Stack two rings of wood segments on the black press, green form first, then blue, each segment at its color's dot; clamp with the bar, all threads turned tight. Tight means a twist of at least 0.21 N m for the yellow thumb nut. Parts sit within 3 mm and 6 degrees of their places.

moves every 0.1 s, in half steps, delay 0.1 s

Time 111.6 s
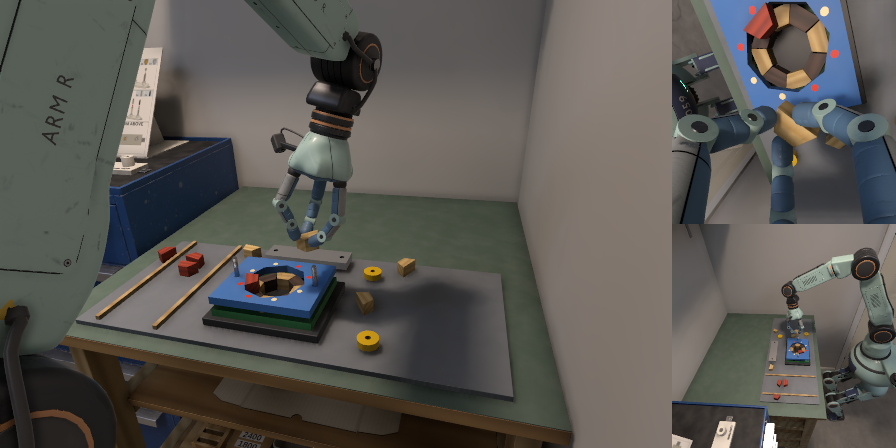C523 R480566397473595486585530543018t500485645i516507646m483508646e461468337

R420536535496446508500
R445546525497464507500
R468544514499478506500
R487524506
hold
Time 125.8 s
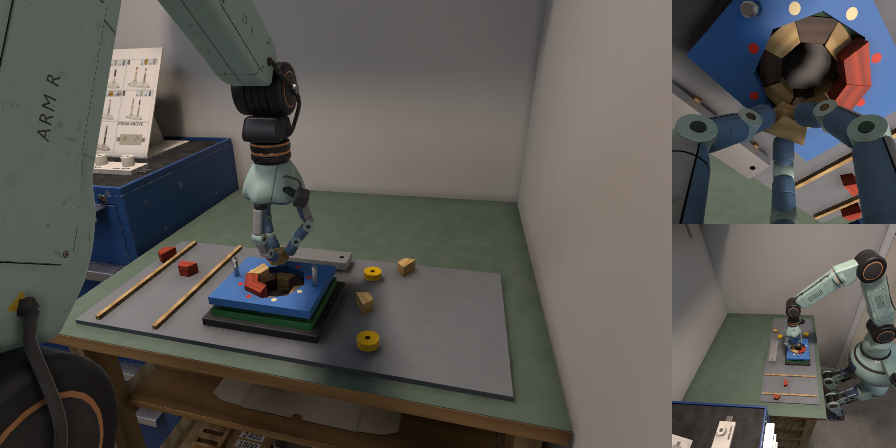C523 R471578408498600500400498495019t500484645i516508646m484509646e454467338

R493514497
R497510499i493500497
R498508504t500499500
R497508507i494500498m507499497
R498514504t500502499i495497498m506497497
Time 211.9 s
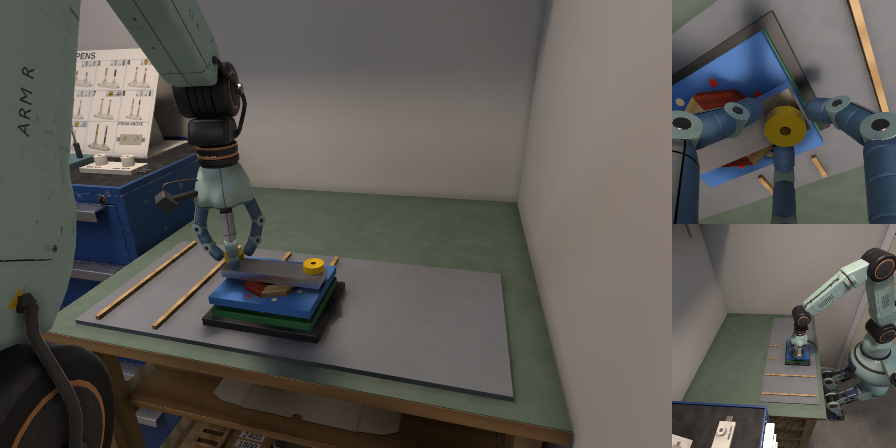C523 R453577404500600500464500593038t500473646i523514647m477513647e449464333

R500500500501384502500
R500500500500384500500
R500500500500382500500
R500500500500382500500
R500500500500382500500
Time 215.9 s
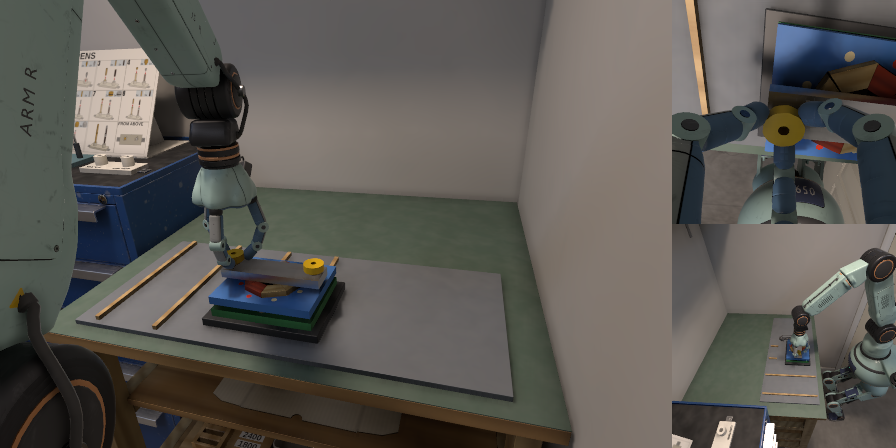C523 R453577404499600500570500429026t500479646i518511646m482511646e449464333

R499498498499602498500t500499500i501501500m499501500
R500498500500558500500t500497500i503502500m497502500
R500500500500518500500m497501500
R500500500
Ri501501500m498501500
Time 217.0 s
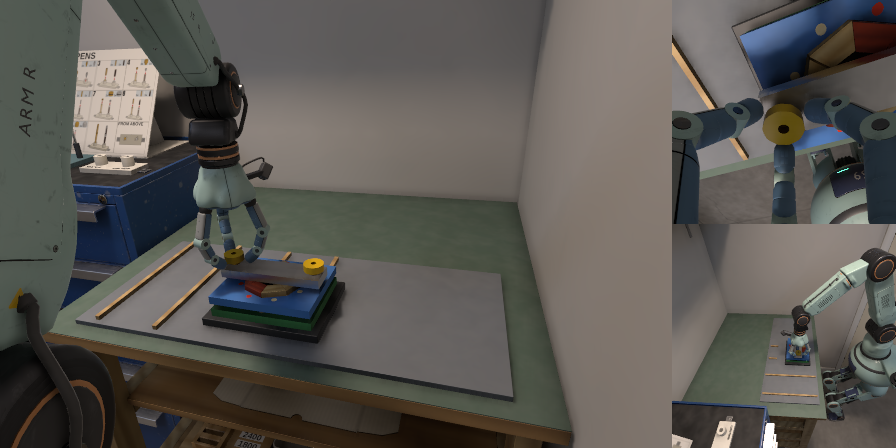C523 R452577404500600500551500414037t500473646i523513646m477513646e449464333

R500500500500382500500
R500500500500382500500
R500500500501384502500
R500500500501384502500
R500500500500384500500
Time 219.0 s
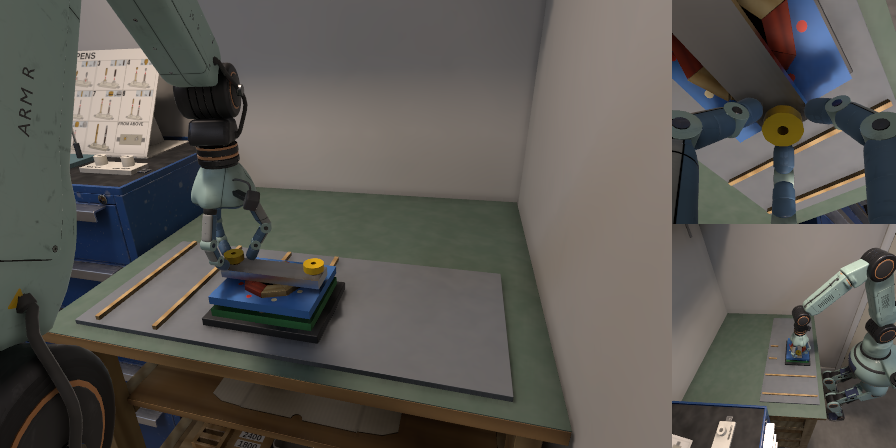C523 R452577404500600500404500473038t500473646i523513646m477513646e449464333

R500500500501384502500m504498500
R500500500501388502500t500504500i496498500
R500500500500428500500t500504500i496497500m504498500
R500500500500472500500t500499500i500499500m504498500
Rt500503499i496497498m503498499
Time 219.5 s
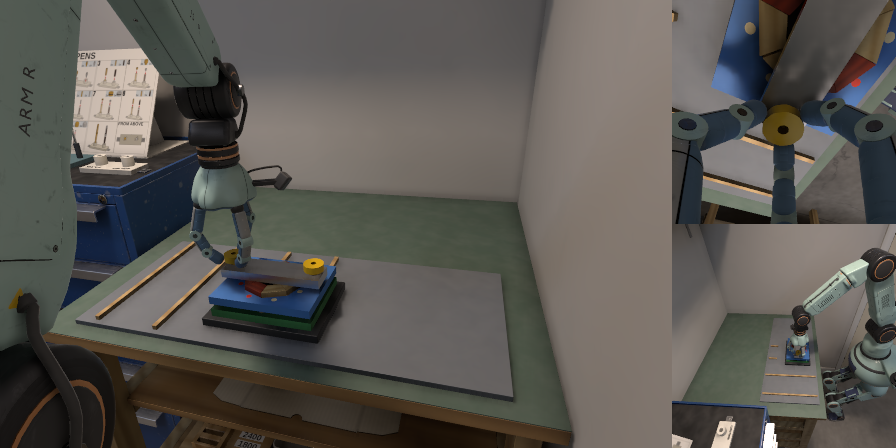C523 R452577404500600500467500405030t500477647i519512647m480511646e449464333

Rt500506497i492494495m507496496
Rt500508497i490494495m508496496
R500500500500520500500
R500500500500564500500
R500500500499602498500t500506498
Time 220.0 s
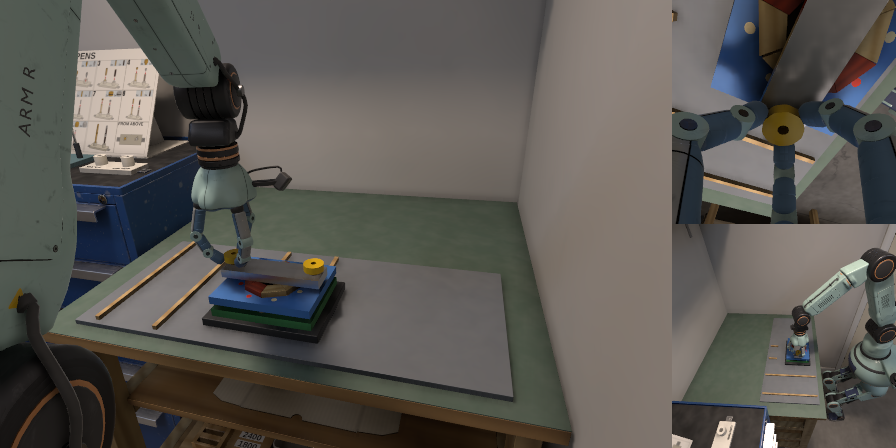C523 R452577404500600500458500409027t500478646i518511646m482511646e449464333

R500500500499614498500t500507497i490494495m508495496
R500500500500616500500t500508497i489493495m510494495
R500500500500618500500t500510496i487492494m511493494
R502500499499618498500
R502498499499618498500i488493494
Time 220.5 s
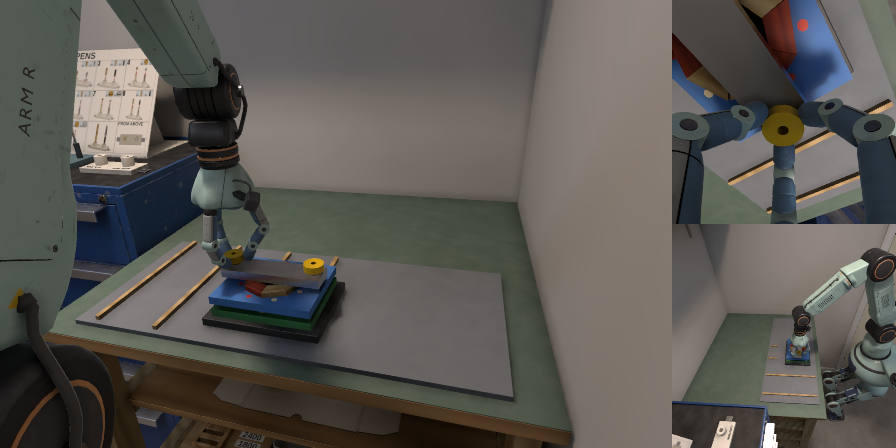C523 R452577404500600500400500495026t500478646i518511646m482510646e449464333

R500498500499618498500
R499500498500616500500
R501500497500616500500
R501498497500618500500
R500498500499618498500
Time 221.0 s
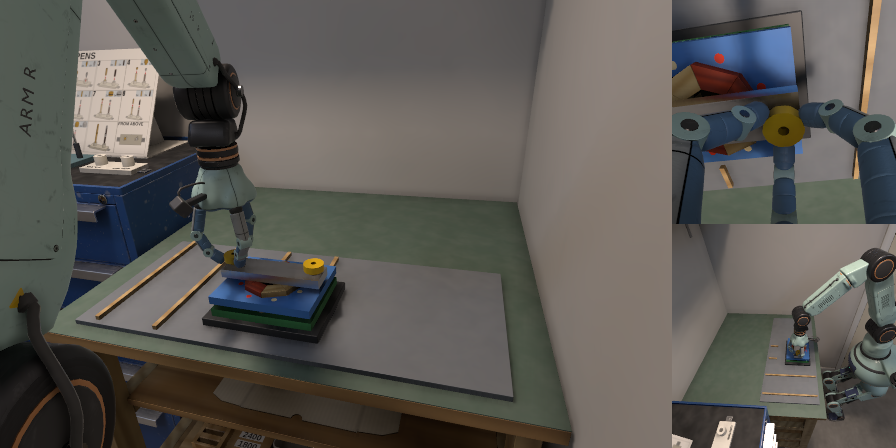C523 R452577404500600500451500587026t500479646i518511646m482511646e449464333

R499500498499616498500
R499500498500618500500
R499498498500616500500
R499498498499616498500
R499500498499616498500
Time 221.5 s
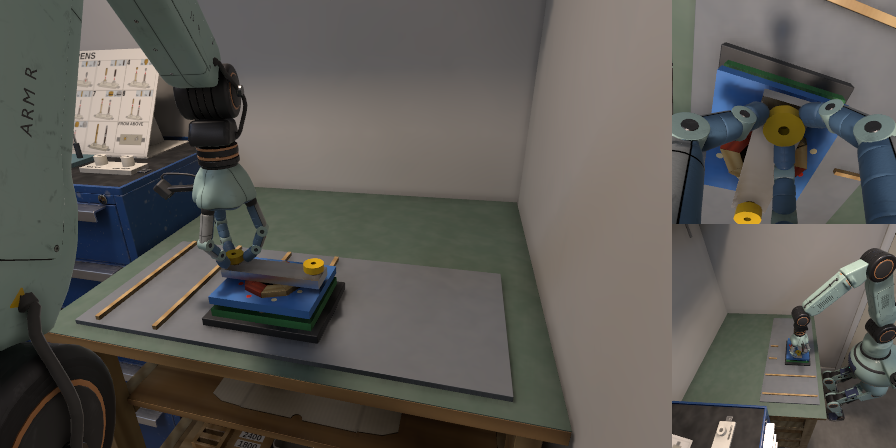C523 R452577404500600500557500582026t500479646i518511646m482511646e449464333

R499500498500616500500
R499498498500618500500
R499498498500618500500
R499500498501616497500
R499500498499616498500
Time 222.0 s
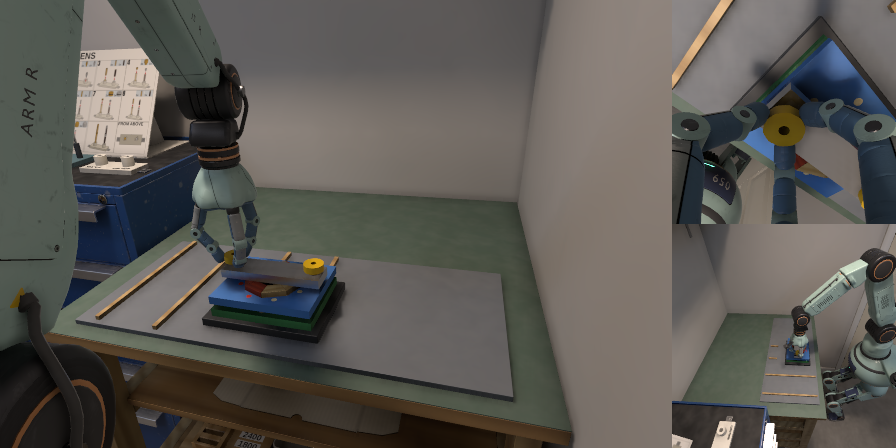C523 R452577404500600500599500486026t500479646i518511646m482511645e449465333

R499498498500618500500
R500498500500618500500t500505498i492495497m506495497
R500500500499618498500t500501500i498499500m501499500
R500500500499598498500t500498500i501501500m498501500
R500500500500552500500t500497500i503502500m497502500
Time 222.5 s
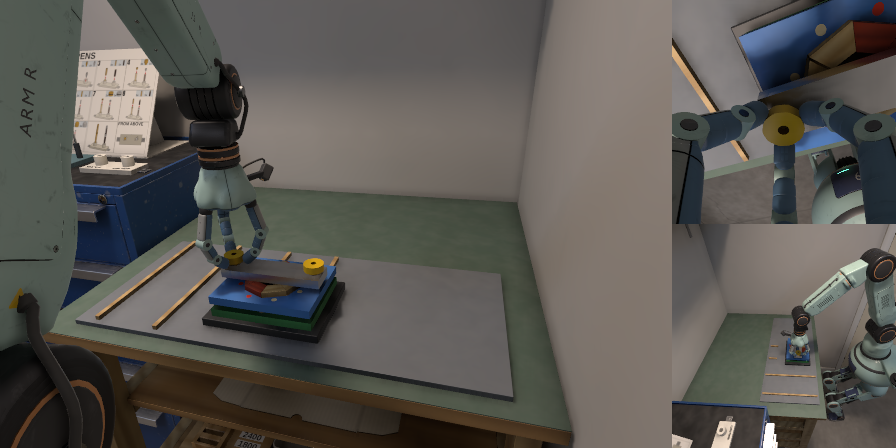C523 R452577404500600500533500406028t500478646i519511646m482511646e449465333

R500500500500516500500
hold
Ri501501500
Rt500499500i501501500m498500500
R500500500500488500500
R500500500500446500500t500499500i501500500m498501500
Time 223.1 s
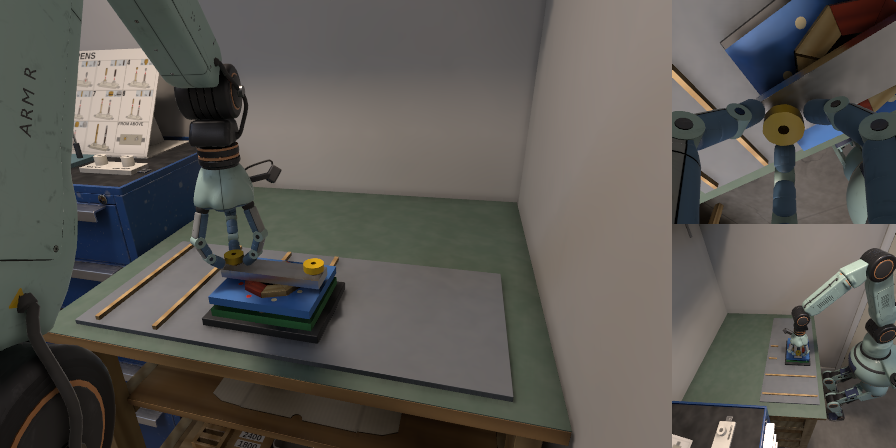C523 R452577404500600500519500402034t500475646i522513646m479513646e449465333

R500500500500404500500m499501501
R500500500501386502500t500499501
R500500500501384502500i501500500
R500500500501382502500
R500500500500382500500
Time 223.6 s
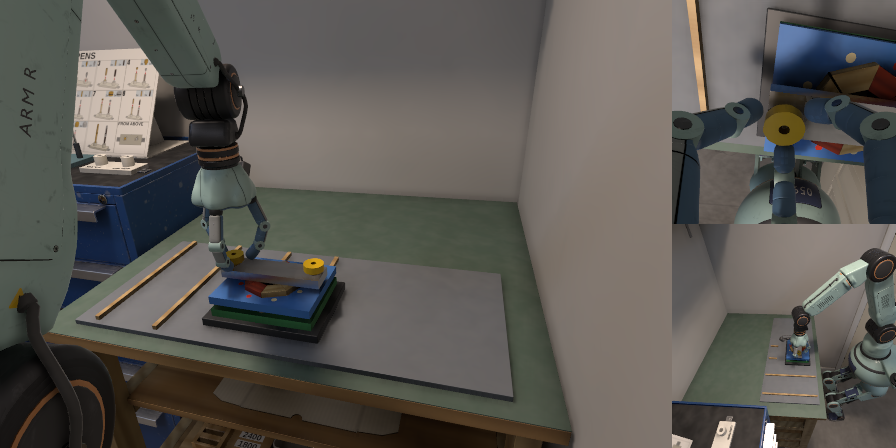C523 R452577404500600500585500448038t500473647i523513646m477514647e449464333

R500500500500384500500
R500500500498384501500
R500500500499384503500
R500500500501384502500
R500500500501382502500
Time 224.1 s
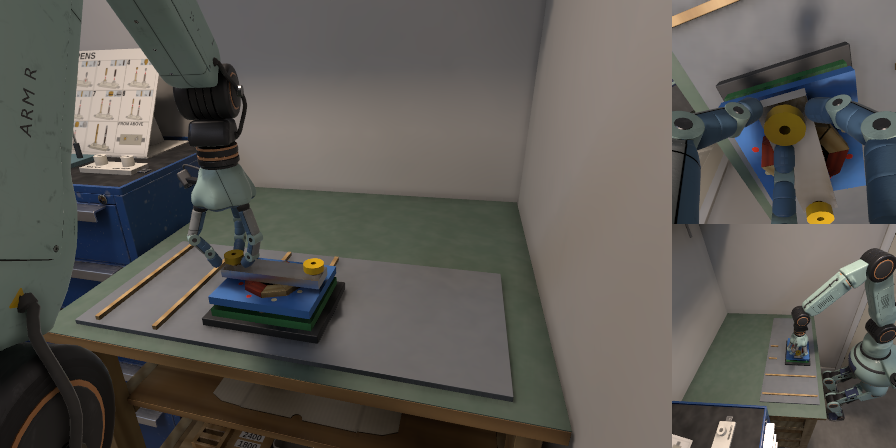C523 R452577404500600500585500553038t500473647i524513646m477514647e449465333

R500500500500382500500
R500500500500384500500
R500500500500386500500
R500500500500384500500
R500500500498384501500
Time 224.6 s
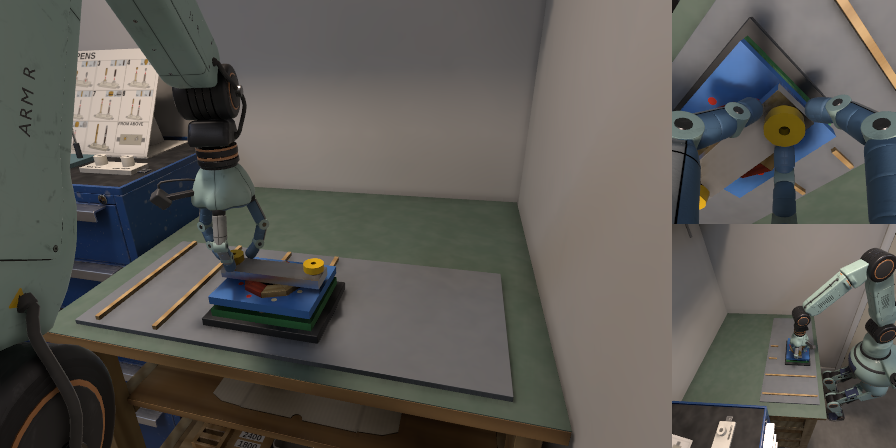C523 R452577404501600500489500599038t500473647i524513646m477514647e449464333

R500500500498382501500
R500500500501382502500
R500500500501382502500
R500500500500384500500
R500500500500384500500
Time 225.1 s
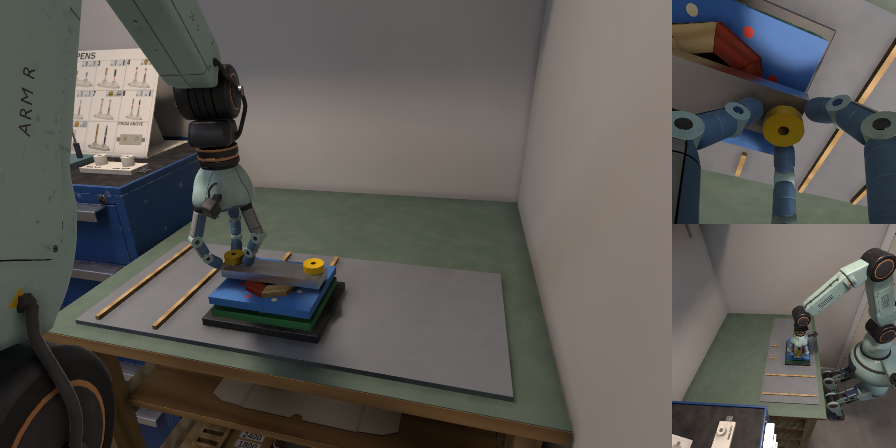C523 R452577404500600500406500534038t500473647i524513646m477514647e449464333

R500500500500382500500
R500500500500384500500
R500500500501384502500t500506500i496498500m504497500
R500500500501384502500
R502500499500394500500t500506500i496498500m505497500
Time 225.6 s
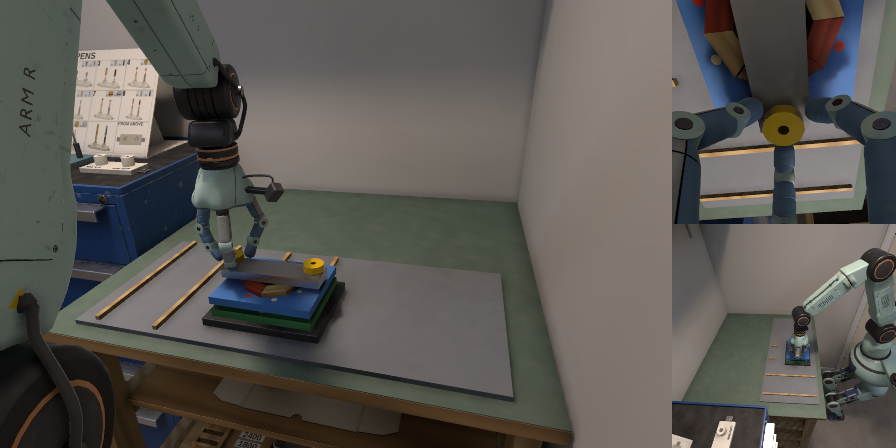C523 R452577404500600500428500431036t500474647i523513646m477513647e449464333

R500500500500436500500t500501499i496498500m504498500
R499500498t500504498i498499499m504499498
Rt500508497i493496497m509496496
Rt500512496i489494495m512494494
Rt500513495i488493494m513493494
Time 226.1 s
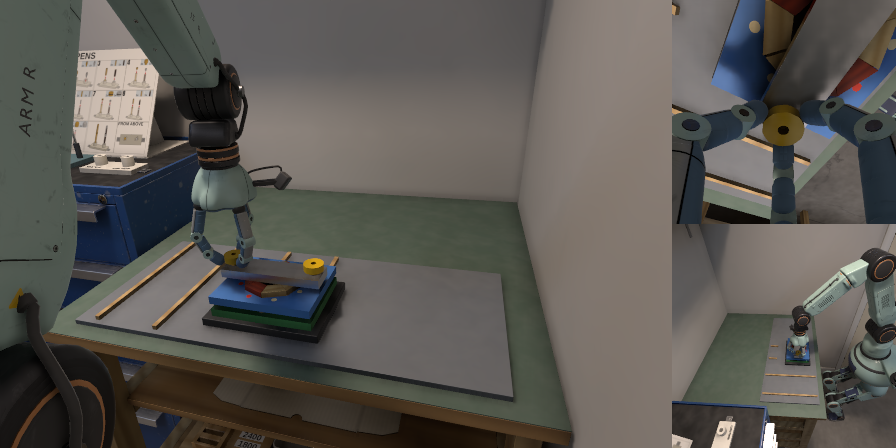C523 R452577404500600500469500405028t500478647i519511646m481511647e449464333

R499498498500530500500i488493494m514493494
R499498498500578500500
R500500500499608498500m512492494
R502500499499618498500
R501498497500618500500
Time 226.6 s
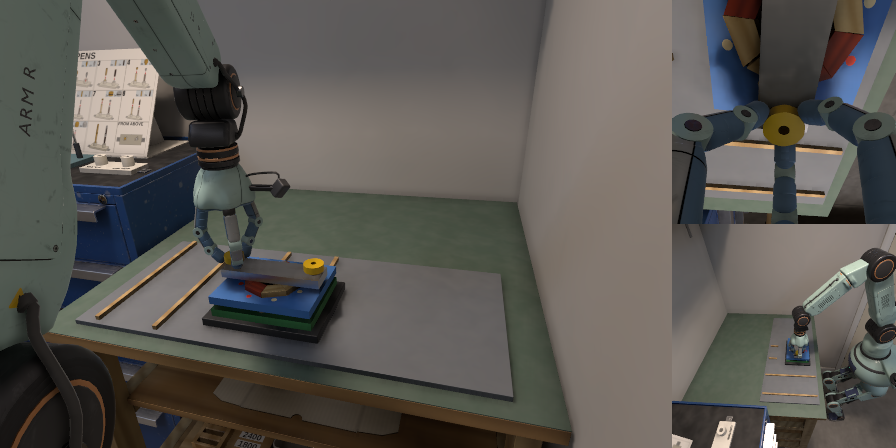C523 R452577404500600500428500431026t500479647i519510646m482511646e449464333

R499498498500616500500
R499500498499616498500
R499500498499618498500
R499498498500616500500
R499498498500616500500
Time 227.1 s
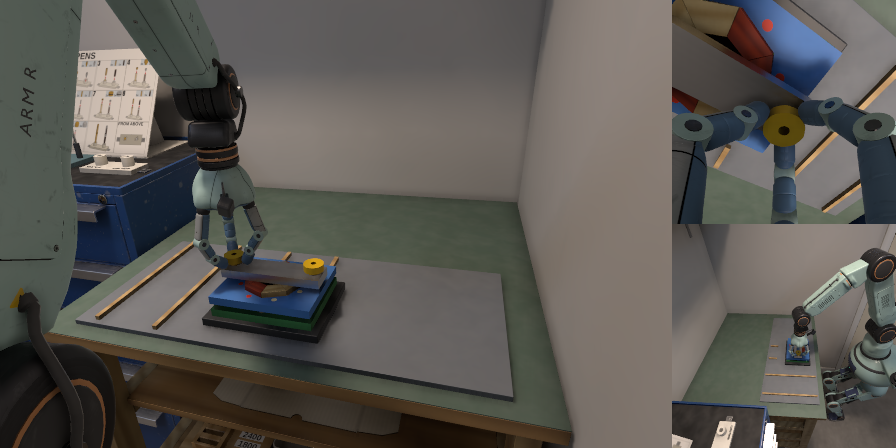C523 R452578404501600500406501535026t500479647i519510646m482511646e449464333

R499500498500618500500
R499500498500616500500i487495494m512490493
R499498498500616500500
R500498500500618500500
R500500500500618500500
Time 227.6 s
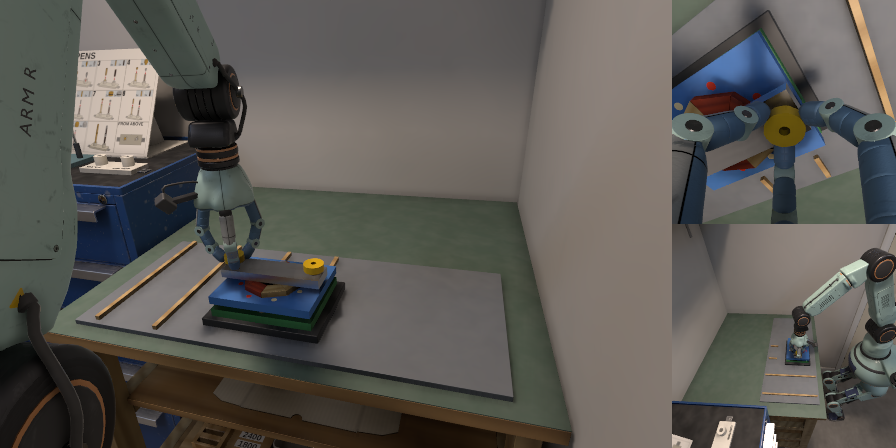C523 R452578404500600500488500599026t500479647i518511646m482511646e449464333

R500500500499618498500
R500498500499618498500
R500498500500616500500
R500500500500616500500
R500500500500618500500
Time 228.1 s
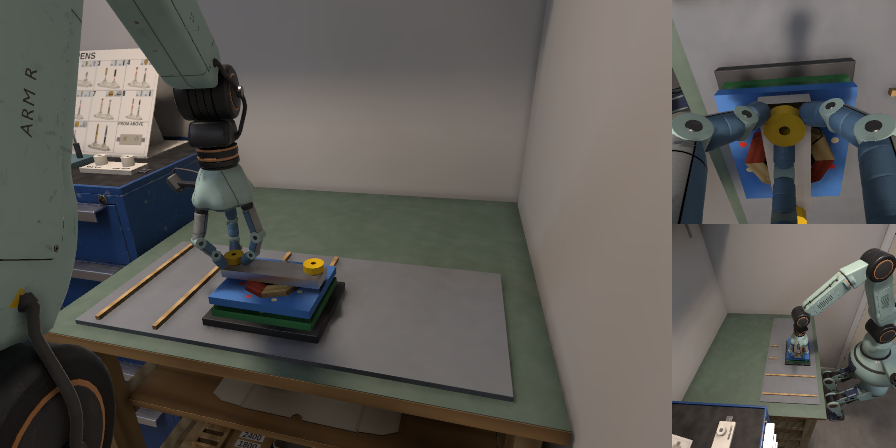C523 R452578404500600499584500554026t500479647i519511646m482511646e449465334

R500498500501616497500
R502498499501616497500
R502500499500616500500
R499498498500618500500t500511495i488494494m511491494
R499498498499618498500t500505498i494497498m505496498
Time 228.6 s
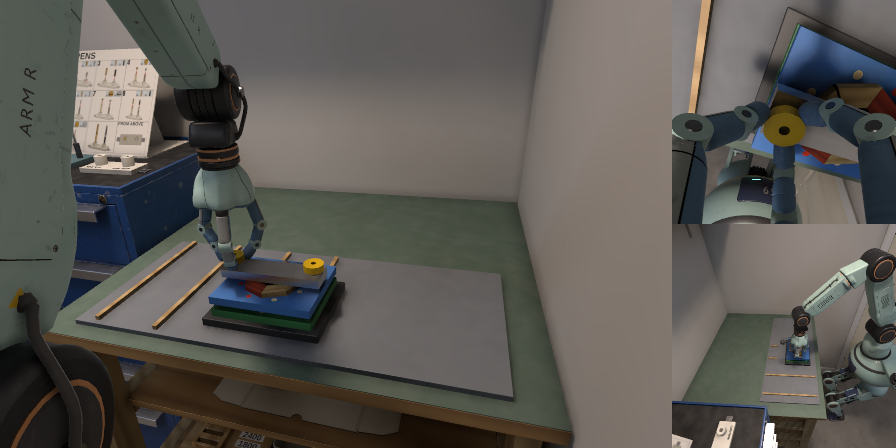C523 R452578404500600500586500448026t500479647i519511646m482511646e449465333

R501500497499616498500t500499500i500501500m499500500
R502500499500586500500t500498500i502502500m498501500
R500500500500538500500t500496500i503503500m496502500
Ri503502500m496502500
Ri501501500
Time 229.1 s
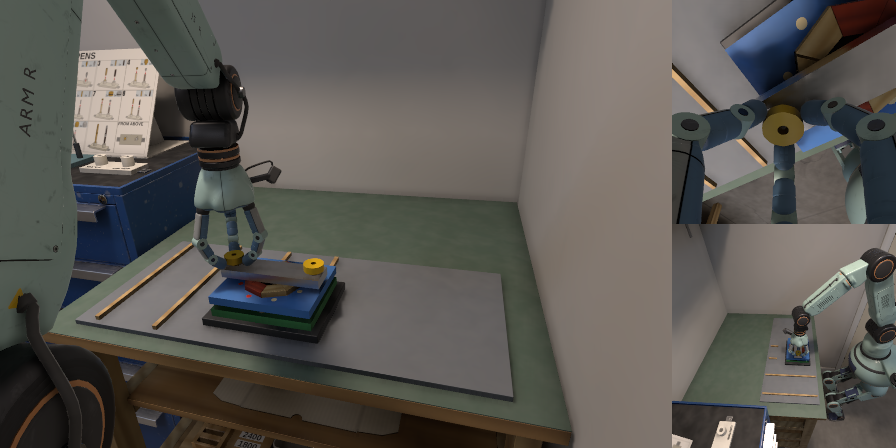C523 R452578404499600500519500402032t500476647i521512646m480512646e449465333

Rt500498500i501500500
R500500500500470500500i501500500
R500500500500422500500
R500500500500394500500
R500500500501386502500
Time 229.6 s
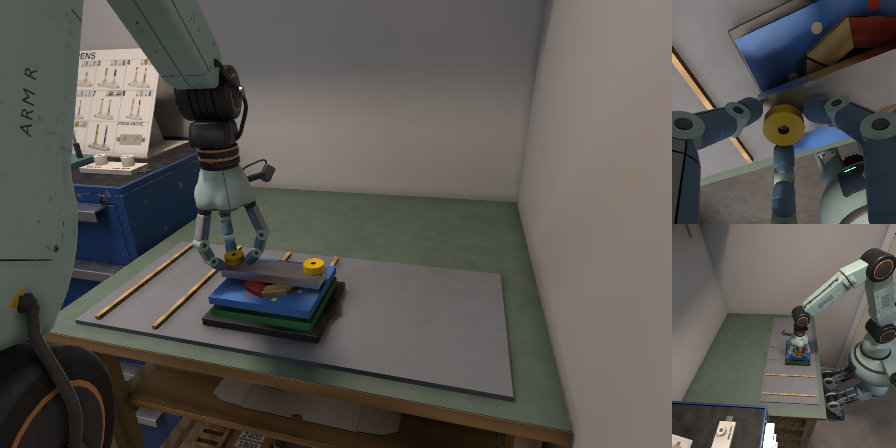C523 R452578404500600500545500411037t500473647i523513646m477513647e449465333

R500500500501384502500
R500500500500384500500
R500500500500386500500
R500500500498384501500
R500500500498384501500
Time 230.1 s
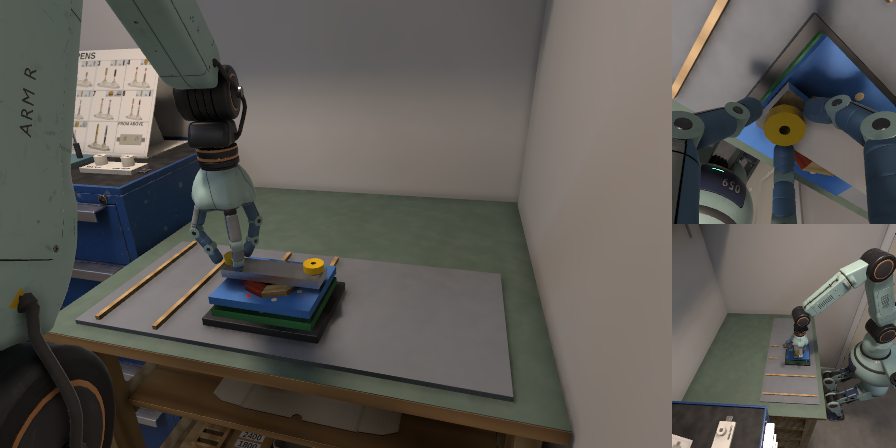C523 R452578404500600500600500499038t500473647i523513646m477513647e449465333

R500500500501384502500
R500500500501384502500
R500500500500384500500
R500500500498384501500
R500500500498386501500
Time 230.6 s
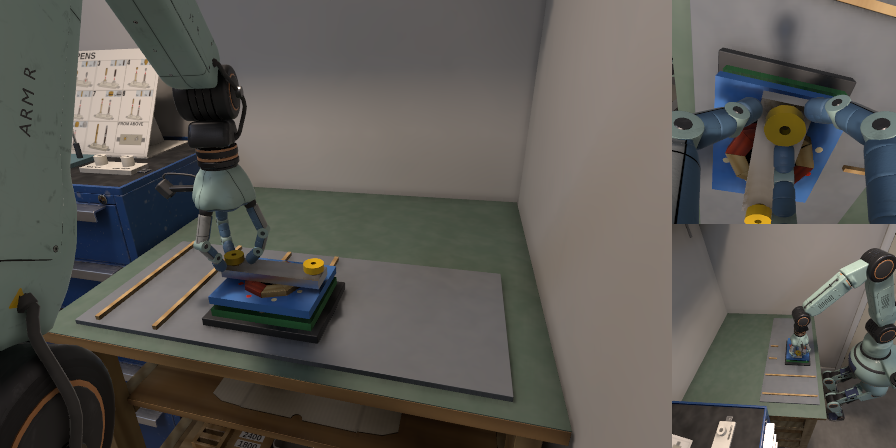C523 R452578404501600500545500589038t500473647i523513646m477513647e449464333

R500500500501386502500
R500500500501384502500
R500500500500384500500
R500500500500384500500t500502499m501499500
R500500500500384500500t500506499i496498500m504498500
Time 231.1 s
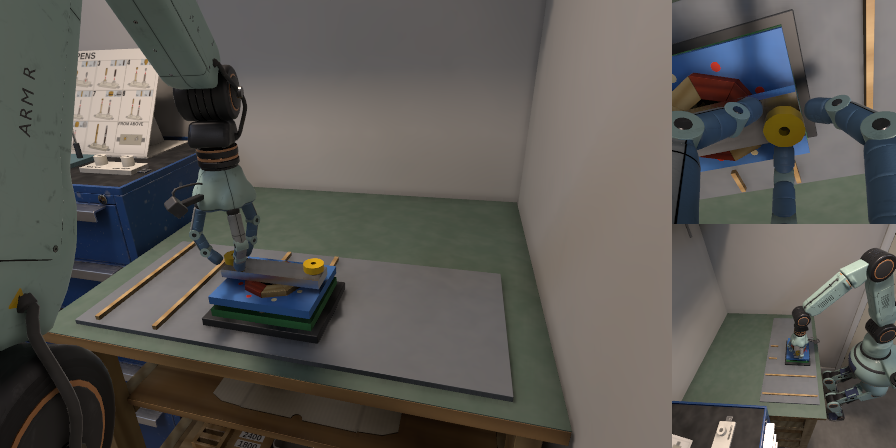C523 R452578404500600500442500581038t500473647i523513646m477513647e449464333

R500500500500386500500t500506500
R500500500500414500500m504498500
R500500500500462500500t500499500i496498500m504498500
R500500500500492500500t500503498i498499499m504498498
Rt500508497i493496497m509496496
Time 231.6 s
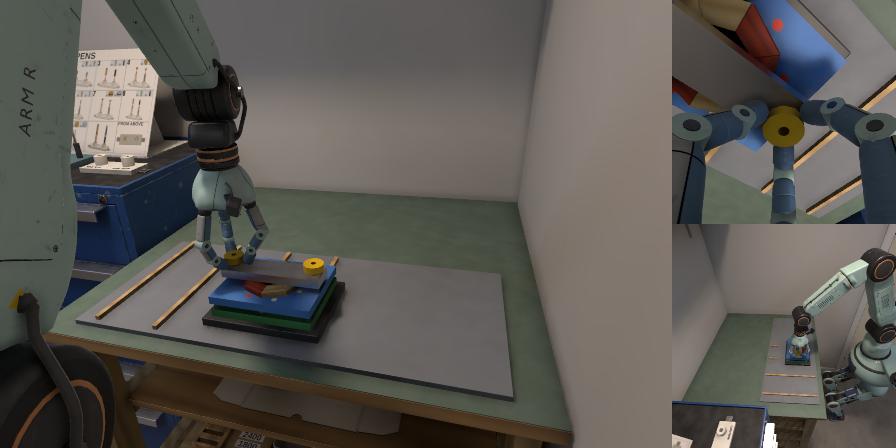C523 R452578404500600501401500512030t500477647i520511646m480511647e449464333

R500500500t500512495i488493494m513493493
R500500500500532500500i488492494m514493494
R500498500500578500500m514493494
R499498498500606500500t500507497i492496496m508495496
R499498498500614500500i490496496m508494496
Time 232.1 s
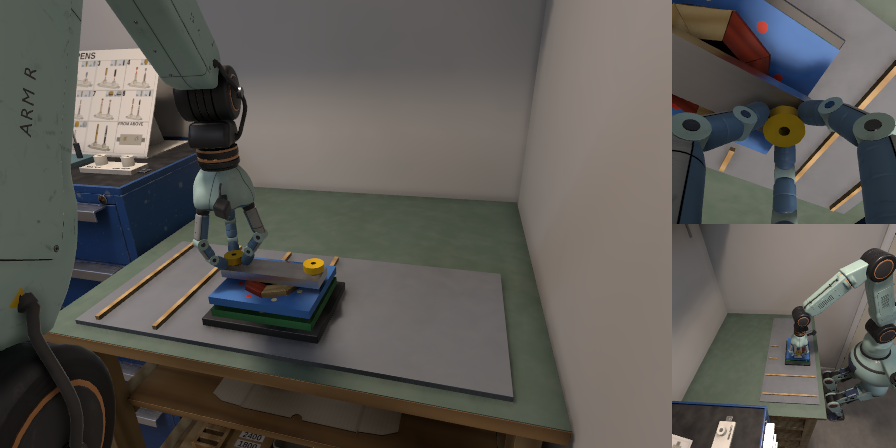C523 R453578404500600500408500539026t500479646i519510646m482511646e449464333

R499498498500616500500t500509497i489496495m509493495
R500498500499616498500t500510496i488495494m511491494
R500498500499616498500i487495494m512490494
R500500500500616500500t500506498i490498496m507492496
R500498500500616500500m506491496
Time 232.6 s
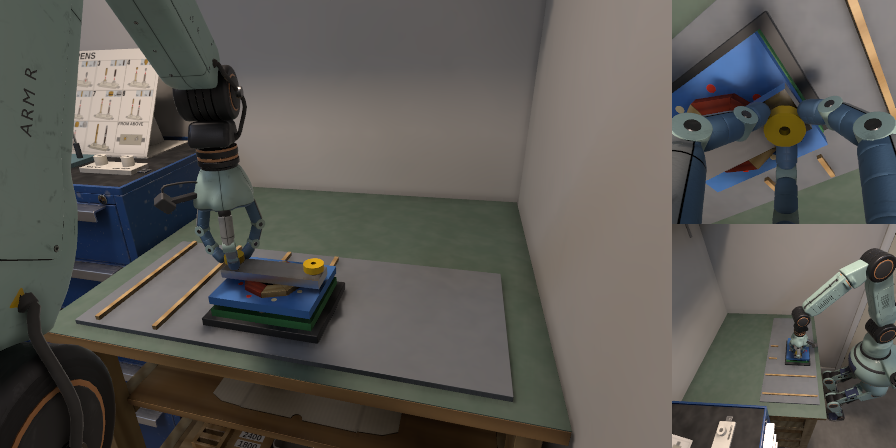C523 R453578404501600500492500600026t500480646i520509646m483513646e449465334

R500498500500616500500t500507497i487500496m506489496
R500500500500586500500t500509496i485500495m507487495
R502500499500538500500t500510496i484501495m507484494
Rm507483494
R501500497i485502495m507482494
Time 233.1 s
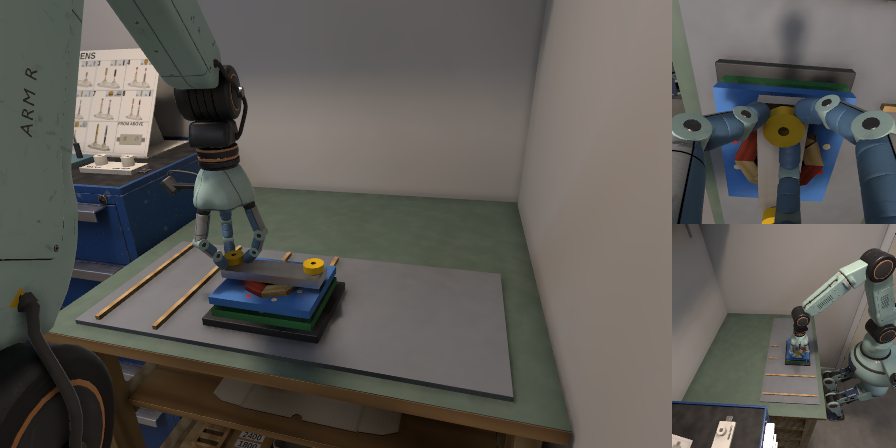C523 R452578404500600500568500573026t500479646i519507645m484515646e449465334

Ri485503494m507482493
R501500497499522498500t500515493i479499491m513479489
R501500497499554498500t500516492i478498489m515478487
R502500496500566500500m515477487
R502500496500560500500i478499490m514476487
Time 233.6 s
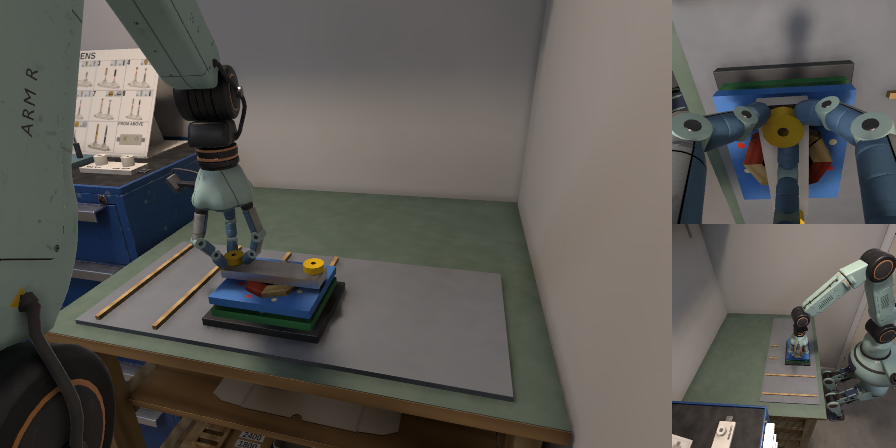C523 R452578404500600500581500559025t500480646i518507645m483514646e449465334

R502500496500550500500
R501500497500540500500i477500490m513475487
R499498496499532498500t501516492
R499498496499526498500
R499500496500518500500t501517492i477501490m513474487
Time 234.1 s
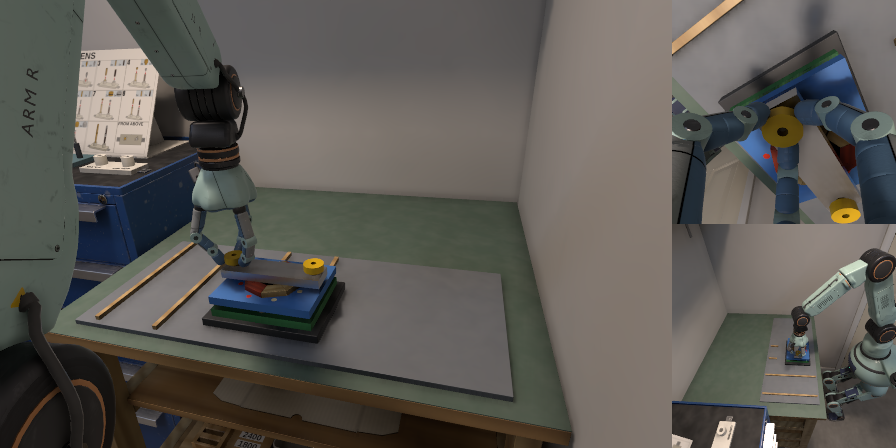C523 R452578405500600500598500520025t500479646i518507645m483514646e449465334

hold
Ri478495489m517484488
hold
Rt500515493i480492490m518487490
Rt500507497i490497496m508492496
Rt500499500i500501500m500499500
Rt500498500i501502500m497500500
R500500500t500496500i503502500m496501500
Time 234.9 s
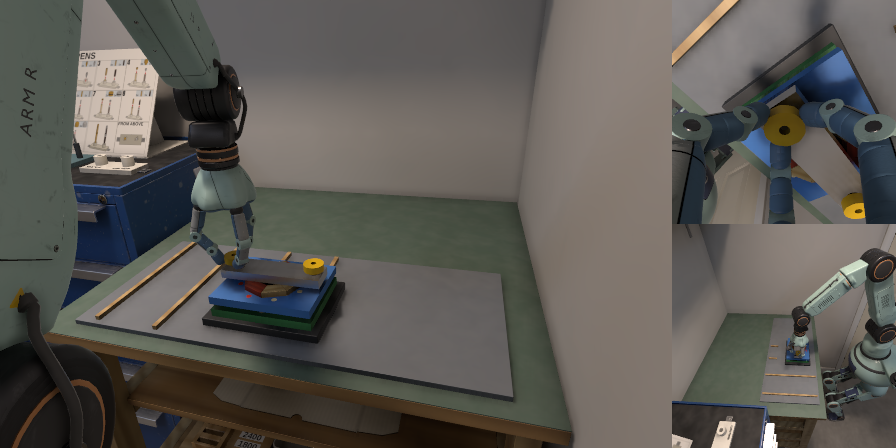C523 R452578404500600500599500513027t500479646i519512646m480508646e449465333

Rt500494500i504503500m495504500
Rt500494500i505503500m496505500
Ri504501500m498504500
Rm499503500
hold
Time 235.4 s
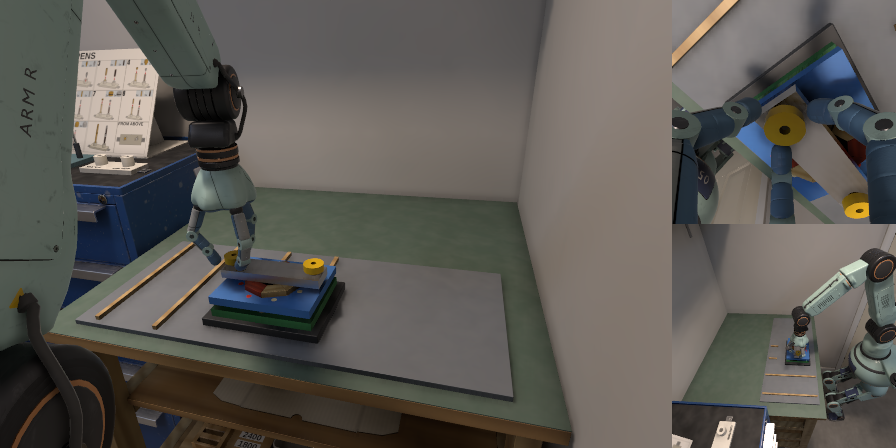C523 R452578404500600500599500512041t500472646i524515646m475512646e449465333

hold
R500500500500454500500m500501500
R501500502500406500500t500504499i494497498m506497498
R501500502500390500500t500502501i498499501m502499501
R500500500499390503500t500505499i494496498m507496498
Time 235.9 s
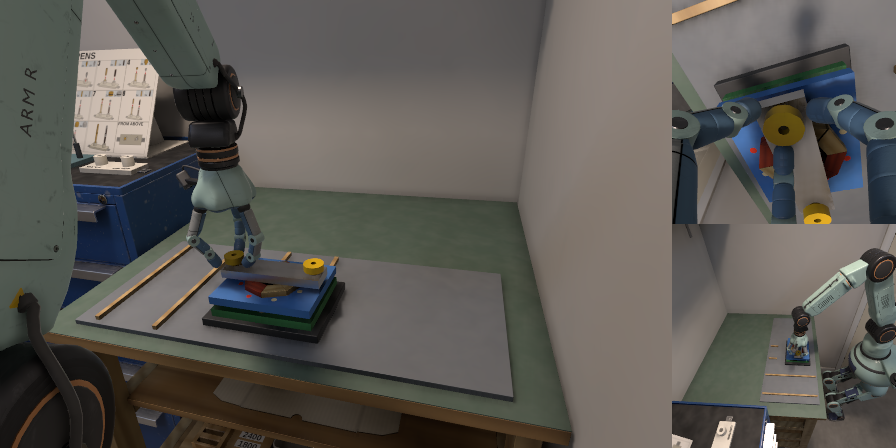C523 R453578404501600500584500554037t500473646i523513645m477513645e449465334

R500500500499388503500t500499501i502501501m499501501
R500500500500388500500i502501501
R500500500500390500500t500498501
R500500500500390500500t500505500i497498501m503498501
R500500500500390500500
